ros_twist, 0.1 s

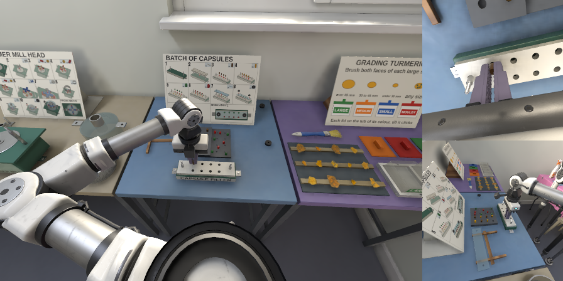R 609 86 58, 0 0 -100, 0 -100 0, 6. Base. Camera 247 4 594, 65 3 -76, 5 -100 0

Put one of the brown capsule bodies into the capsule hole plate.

twist: {linear: {x: -0.001, y: 0.000, z: -0.028}, angular: {x: 0.00, y: 0.00, z: 0.00}}
gripper: {position: 0.003}
cmd_vel: {linear: {x: 0.000, y: 0.000}, angular: {z: 0.00}}
